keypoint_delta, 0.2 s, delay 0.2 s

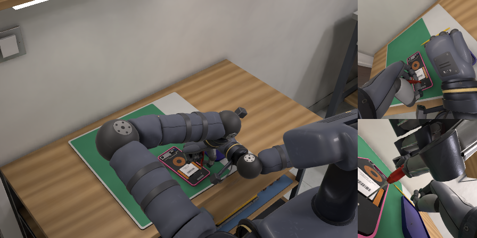R 108 960 1012, -26 64 73, -52 -73 45, 0, tips 35 65 102, 21 42 64, 5 40 64, -10 38 59, -22 38 55. L 90 941 863, 11 99 -13, 78 -17 -60, 0, tips 19 -36 106, 19 -57 108, 7 -45 63, -10 -43 56, -22 -42 51. Base. Camera 1796, 2 66 75, 100 -2 0

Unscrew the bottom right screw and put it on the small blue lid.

R500500500t500500500i500500501m500500500r500500500l500500500 L514501507455499483482499498t500493497i501506497m500500500r500500500l500500500
